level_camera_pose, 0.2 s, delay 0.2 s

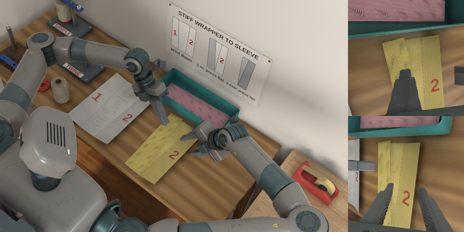R 123 1277 806, -42 82 39, 60 57 -56, 51. L 37 1297 919, 40 86 -32, 68 -51 -53, 0. Base. Camera 1340, 4 81 59, 100 -5 0
R531819452458582539560557444051 L509824480540586468568449447000 B500500500

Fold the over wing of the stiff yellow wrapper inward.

R527827455 L509831483545582464564443448000
